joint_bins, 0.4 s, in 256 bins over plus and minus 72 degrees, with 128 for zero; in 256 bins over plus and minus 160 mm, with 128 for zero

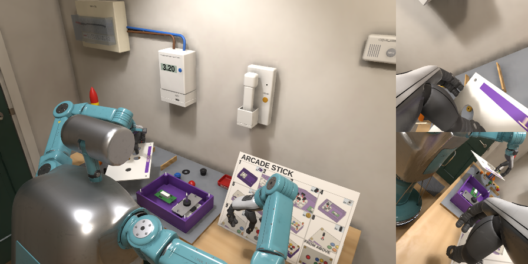R joints 124 93 -85 108 131 -96 -61, 381 -390 144, 0 0 -100, 6 100 0, 38, tips 16 20 124, 24 73 125, 7 73 125. L joints 138 44 -94 124 82 -104 104, 501 205 183, 3 2 -100, -86 -50 -3, 65, tips 15 -7 124, 21 -88 125, 4 -85 126. Torso joints 151. Base. Camera -244 -684 842, 71 53 -46, 59 -81 -1

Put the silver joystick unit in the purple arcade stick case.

128 128 128 128 128 128 129 99 128 128 128 128 128 128 128 128 128 142 101 111 116 149 129 163 133 128 128 128 128 128 128 128 128 128 127 128 128 128
